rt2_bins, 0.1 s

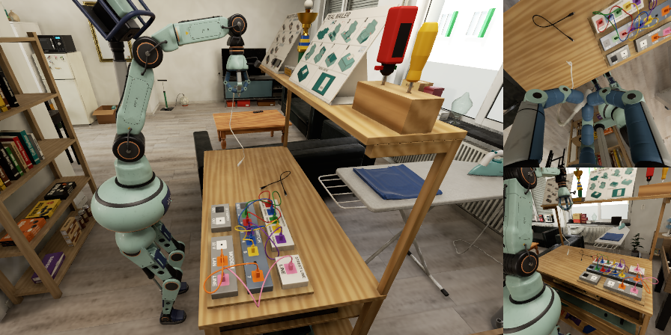R 461 70 1348, 0 -8 -100, -84 -54 4, 7, tips 0 -14 133, 7 4 132, -10 7 133. Base. Camera 358 -978 1580, 13 86 -50, 99 -15 0

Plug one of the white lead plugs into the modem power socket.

0 128 128 128 128 128 128 255 128 128 128 128 128 128 128 128 128 128 128 128
